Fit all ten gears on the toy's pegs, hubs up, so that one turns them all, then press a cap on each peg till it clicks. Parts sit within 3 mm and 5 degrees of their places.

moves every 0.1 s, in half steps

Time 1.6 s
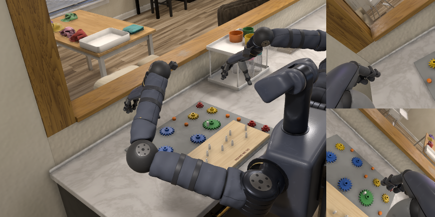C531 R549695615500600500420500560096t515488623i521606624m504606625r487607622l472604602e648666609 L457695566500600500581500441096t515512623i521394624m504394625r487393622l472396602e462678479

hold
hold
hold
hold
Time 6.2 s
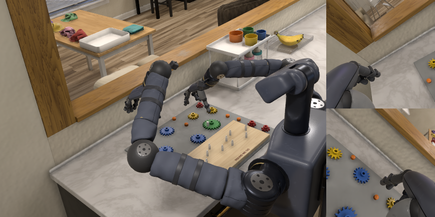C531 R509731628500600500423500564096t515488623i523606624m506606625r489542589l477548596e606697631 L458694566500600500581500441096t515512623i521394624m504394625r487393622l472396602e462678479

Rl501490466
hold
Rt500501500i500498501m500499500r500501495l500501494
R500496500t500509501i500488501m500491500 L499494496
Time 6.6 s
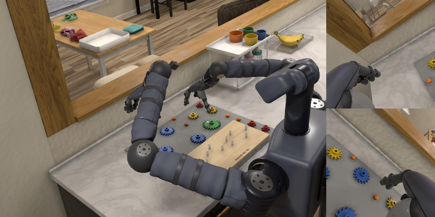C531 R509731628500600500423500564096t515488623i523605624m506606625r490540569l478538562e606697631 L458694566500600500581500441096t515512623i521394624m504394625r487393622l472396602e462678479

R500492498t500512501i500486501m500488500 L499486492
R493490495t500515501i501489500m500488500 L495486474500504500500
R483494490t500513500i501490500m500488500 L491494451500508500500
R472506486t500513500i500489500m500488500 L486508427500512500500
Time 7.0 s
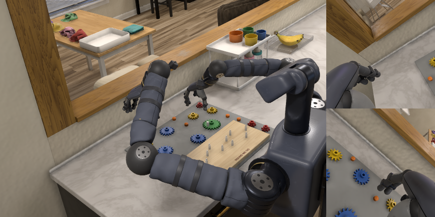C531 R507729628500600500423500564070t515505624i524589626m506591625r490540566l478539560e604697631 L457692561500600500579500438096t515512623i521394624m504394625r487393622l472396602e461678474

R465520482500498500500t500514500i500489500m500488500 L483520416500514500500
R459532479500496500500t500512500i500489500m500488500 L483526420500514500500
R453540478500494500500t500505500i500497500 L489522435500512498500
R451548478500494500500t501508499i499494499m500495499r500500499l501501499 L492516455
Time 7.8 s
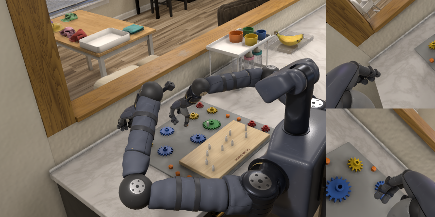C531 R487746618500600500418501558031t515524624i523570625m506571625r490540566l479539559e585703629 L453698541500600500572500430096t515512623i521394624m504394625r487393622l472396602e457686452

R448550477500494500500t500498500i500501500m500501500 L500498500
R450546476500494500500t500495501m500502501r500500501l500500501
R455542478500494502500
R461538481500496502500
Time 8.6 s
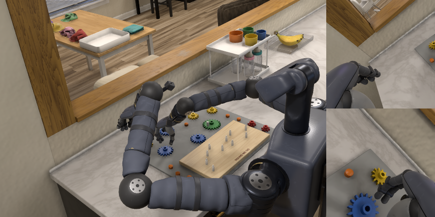C531 R471762610501600500415501553034t515523624i524571625m506572626r490540566l479539560e569710622 L453698541500600500572500430096t515512623i521394624m504394625r487393622l472396602e457686452

R491508495
R496504499
hold
hold
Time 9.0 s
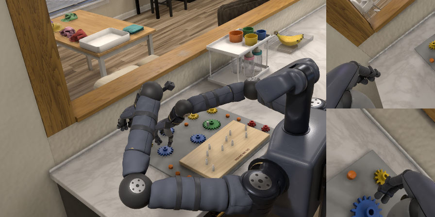C531 R469764610500600500415500553034t515523624i524571625m506572626r490540566l479539560e568711622 L453698541500600500572500430096t515512623i521394624m504394625r487393622l472396602e457686452

R500502500
R500512500
R502522500
R502526500
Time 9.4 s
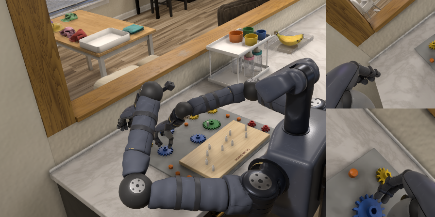C531 R469767610500600500415500553034t515523624i524571625m506572626r490540566l479539560e568712621 L453698541500600500572500430096t515512623i521394624m504394625r487393622l472396602e457686452

R502524500
R500520500
R500514500
R500508500
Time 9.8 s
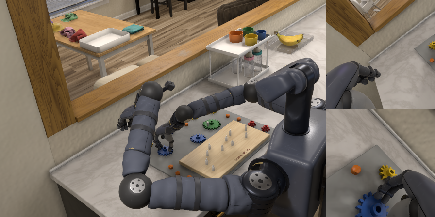C531 R469770610500600500415500553034t515523624i524571625m506571625r490540566l479539560e568714621 L453698541500600500572500430096t515512623i521394624m504394625r487393622l472396602e457686452

R502508500
R500508500500500500500
Rt500499500
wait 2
R502500500
R502494500
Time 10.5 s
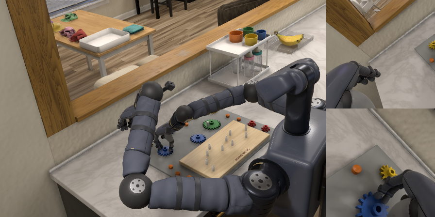C531 R470770610500600500415500553034t515522624i524571625m506571625r490540566l479539560e568714621 L453698541500600500572500430096t515512623i521394624m504394625r487393622l472396602e457686452

R500492502
hold
hold
hold
R500502500t500504500i500497500m500495500
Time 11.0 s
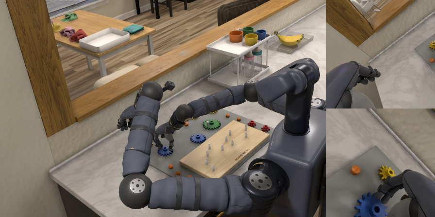C531 R469769610500600500415500553035t515522624i524571625m506571625r490540566l479539560e568714621 L453698541500600500572500430096t515512623i521394624m504394625r487393622l472396602e457686452

Ri500496500
Rt500504500i500496500m500494500
R500500498t500504500i500496500m500494500
Rt500504500i500496500m500494500
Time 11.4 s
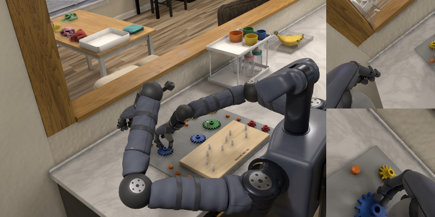C531 R469769610500600500415500553024t515527624i524566625m506564626r490540566l479539560e568714621 L453698541500600500572500430096t515512623i521394624m504394625r487393622l472396602e457686452

Rt500504500i500496500m500494500
Rt500504500i500496500m500494499
Rt500501500i500496500m500499499
Rt500499500i500495500
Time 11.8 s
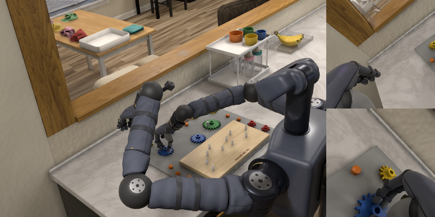C531 R469769610500600500415500553016t515529625i524561625m506560626r490540566l479539560e568714621 L453698541500600500572500430096t515512623i521394624m504394625r487393622l472396602e457686452

Ri500495500
Ri500495500
Rt500504499i500499499
Rt501510498i499498499m500497499r500500498l500500498
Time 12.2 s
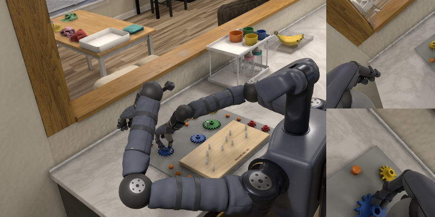C531 R469769610500600500415500553016t515528624i524557626m506560625r490540566l479539560e568714621 L453698541500600500572500430096t515512623i521394624m504394625r487393622l472396602e457686452

Rr500500497l501500497
Rt501509498i499496499m500496499r500500497
Rt501509498i499495498m500495498r500500497l501501497
R500498500t501510497i499494498r500500497
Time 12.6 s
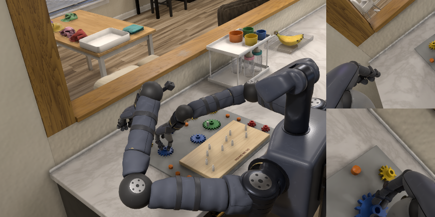C531 R469769610500600500415500553013t515531624i523558625m506560625r490540563l479539556e568714621 L453698541500600500572500430096t515512623i521394624m504394625r487393622l472396602e457686452

R502490500r500500497l500500498
R506478497i499495498r500500497l500500498
R519462489l500500498
R537454477500496500500r500501497l500501498
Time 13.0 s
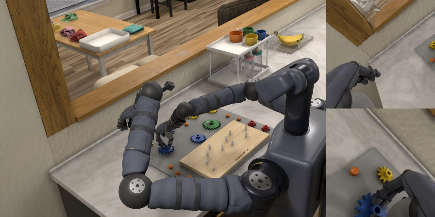C531 R471765609500600500415500553013t515531624i524558625m506560625r490540559l479540554e569712622 L453698541500600500572500430096t515512623i521394624m504394625r487393622l472396602e457686452

R561456461500494500500
R580464449500494500500m499495498l500501498
R587470444500492500500t501512497i499494498m499494498r500501499
R589474444500492500500t501513496i499493498m500493497l500501499
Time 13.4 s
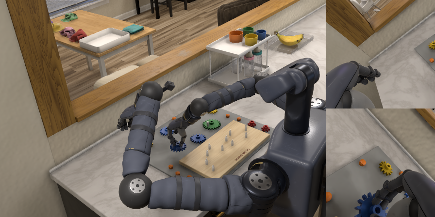C531 R486757599499600500413499549013t515531624i524558625m506559625r490541557l478541551e579708627 L453698541500600500572500430096t515512623i521394624m504394625r487393622l472396602e457686452

R587476444500492498500t501514496m500493497r499501499
R584478446500492498500t501515496i499492498m500492497r499501499
R573482454i498492497
R558486464
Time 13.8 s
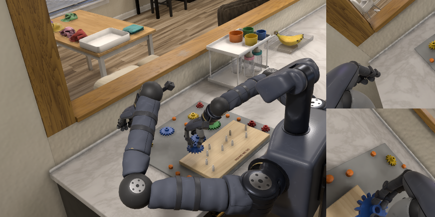C531 R504752588499600501410499544012t515531624i524558625m506559625r490542556l478542551e589706629 L453698541500600500572500430096t515512623i521394624m504394625r487393622l472396602e457686452

R539490475498498498500
R522494485
R509498493t501510497i499495498m500495498r500501499
hold
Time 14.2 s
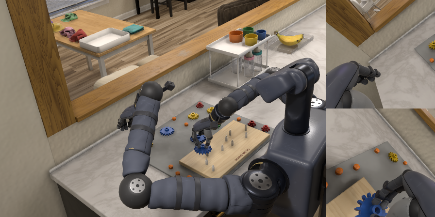C531 R510751584500600500410500544012t515531624i524558625m506559625r490542556l478542551e591706630 L453698541500600500572500430096t515512623i521394624m504394625r487393622l472396602e457686452

hold
Rt501511497
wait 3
R503502492502500500500
R506508481
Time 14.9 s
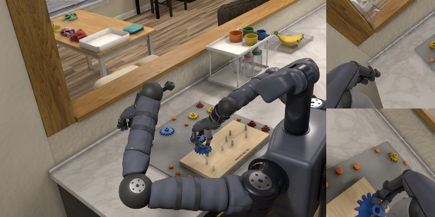C531 R510751584500600500410500544013t515531624i524558625m506559625r490543556l478542551e591706630 L453698541500600500572500430096t515512623i521394624m504394625r487393622l472396602e457686452

R510516470502500498500
R513522464504500497500
R510524470
R506524483
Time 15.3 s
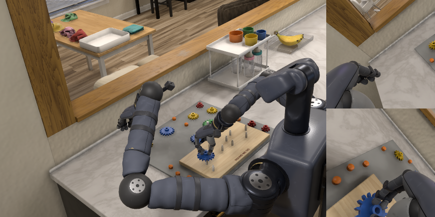C531 R512755577501600502410500544013t515531624i524558625m506559625r490543556l478542551e586708628 L453698541500600500572500430096t515512623i521394624m504394625r487393622l472396602e457686452

R501520494
R500514498
R500512500
R500514500
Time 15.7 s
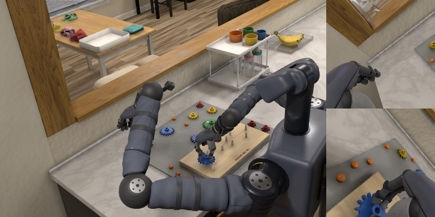C531 R512759576501600502410500544013t515531624i524558625m506559625r490543556l478542551e585710628 L453698541500600500572500430096t515512623i521394624m504394625r487393622l472396602e457686452

R500520502
R500524500
R500522500
R500516500
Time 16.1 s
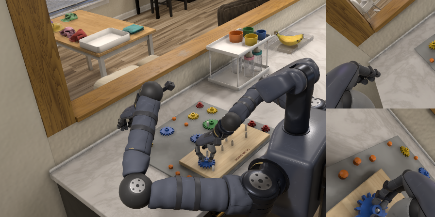C531 R512764577501600502410500544013t515531624i524558625m506559625r490543556l478542551e585713628 L453698541500600500572500430096t515512623i521394624m504394625r487393622l472396602e457686452

R500508500
hold
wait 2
Rt501506499i500498500m500497499
R500498500t500501500i500501500m500500501
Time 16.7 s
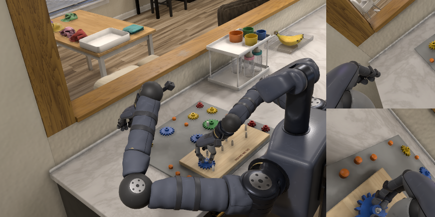C531 R512764577501600502410500544014t515530625i524558625m506559625r490543556l478542551e585713628 L453698541500600500572500430096t515512623i521394624m504394625r487393622l472396602e457686452

Rt500499500i500501500m500502500
Rt500497500i500503500m500503500
Rt500496500i500504500m500504500
Rt500493500i500510500m500509500r500499502l500499501
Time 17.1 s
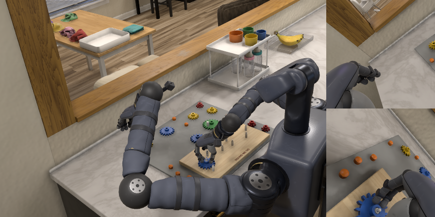C531 R512764577501600502410500544022t515526625i524562625m506563626r490543556l478542551e585713628 L453698541500600500572500430096t515512623i521394624m504394625r487393622l472396602e457686452

Ri500510500m500509500r500497503l500500503
R500498500t500497500r500498506l500499503
R500488500r500499504l501498506
R500476500
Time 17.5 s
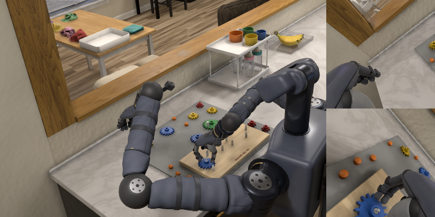C531 R512763577501600502410500544034t515522625i524571625m506571626r490540561l478540556e585713628 L453698541500600500572500430096t515512623i521394624m504394625r487393622l472396602e457686452

R493462505r500500502l500500503
R480456515r500500502l500500502
R456468532500502500500r500500502e490474499
R434486549500504500500r500500502
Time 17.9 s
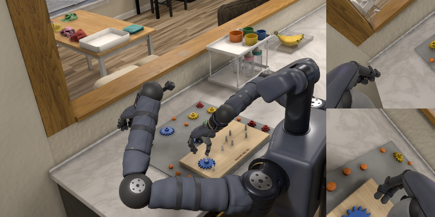C531 R505755581501600502411500545034t515522625i524571625m506571626r490540564l478539559e584708628 L453698541500600500572500430096t515512623i521394624m504394625r487393622l472396602e457686452

R419502561500506500500r500500502
R412510564498506500500r500500502
R410514567498508502500
R410516567500508502500
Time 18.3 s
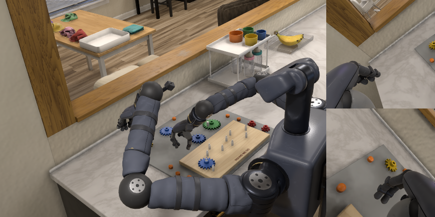C531 R487758595501600501413501549034t515522625i524571625m506571626r490540566l478539559e578708626 L453698541500600500572500430096t515512623i521394624m504394625r487393622l472396602e457686452

R410516567500508502500
R410516567500508502500
R410516567500508502500
R412516564500508502500
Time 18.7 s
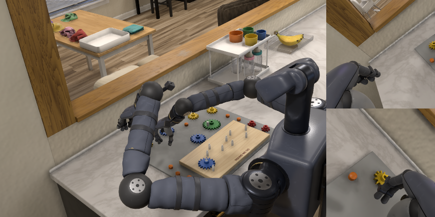C531 R468761610501600500416501554034t515522625i524571625m506571626r490540566l478539559e567709621 L453698541500600500572500430096t515512623i521394624m504394625r487393622l472396602e457686452

R415514562500508502500
R423514557500506502500
R436512547
R448508537
